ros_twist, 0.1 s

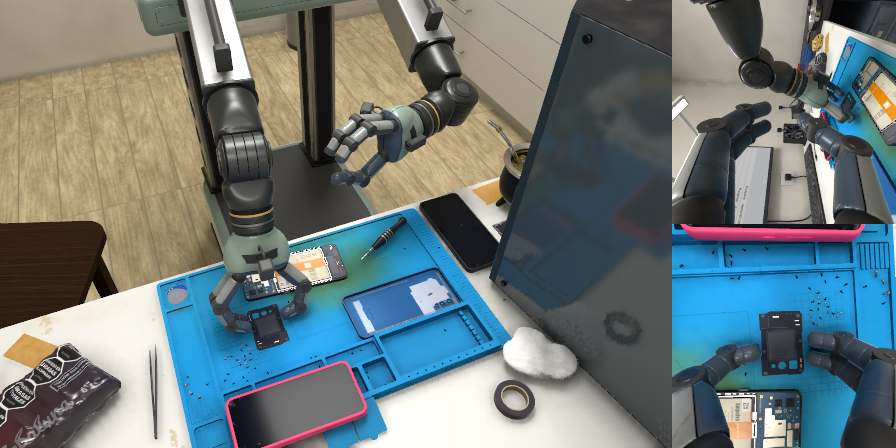R 786 -265 8, 41 -10 -91, -3 -99 10, 45, tips 0 -32 129, 12 30 130, -12 30 130. L 686 -106 177, 31 -95 0, 0 0 -100, 28, tips 0 23 145, 12 -22 147, -12 -22 147. Camera 1240 -338 660, -65 26 -71, 38 93 0

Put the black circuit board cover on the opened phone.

right_twist: {linear: {x: -0.001, y: -0.001, z: -0.015}, angular: {x: 0.00, y: 0.00, z: 0.00}}
right_gripper: {position: 0.046}
right_thumb: {thumb_x: 0.000, thumb_y: 0.000, thumb_z: 0.000}
right_index: {index_x: 0.000, index_y: 0.000, index_z: 0.000}
right_middle: {middle_x: 0.000, middle_y: 0.000, middle_z: 0.000}
left_twist: {linear: {x: 0.000, y: 0.000, z: 0.000}, angular: {x: 0.00, y: 0.00, z: 0.00}}
left_gripper: {position: 0.028}
left_thumb: {thumb_x: 0.000, thumb_y: 0.000, thumb_z: 0.000}
left_index: {index_x: 0.000, index_y: 0.000, index_z: 0.000}
left_middle: {middle_x: 0.000, middle_y: 0.000, middle_z: 0.000}
